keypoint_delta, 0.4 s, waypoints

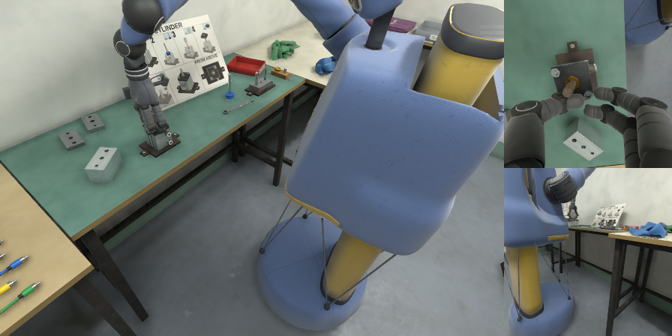R -301 526 717, -1 100 0, 63 0 -78, 6, tips 0 -17 160, 15 18 161, -15 4 156. Base. Camera 1420, 3 69 72, 100 -4 0

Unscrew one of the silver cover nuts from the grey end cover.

R499501501507500498492500502t500505498i500493499m500501503 B500500500
